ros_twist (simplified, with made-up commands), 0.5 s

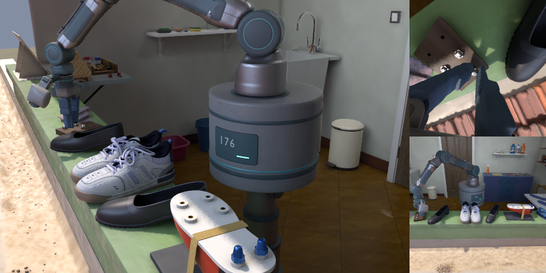R 282 -621 51, 0 1 -100, 91 40 0, 12. Base. Camera 1060 598 470, -74 -59 -33, -62 79 -1

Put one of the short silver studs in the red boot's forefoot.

twist: {linear: {x: 0.044, y: 0.148, z: 0.158}, angular: {x: -0.01, y: 0.00, z: 0.74}}
gripper: {position: 0.009}
cmd_vel: {linear: {x: 0.000, y: 0.000}, angular: {z: 0.000}}
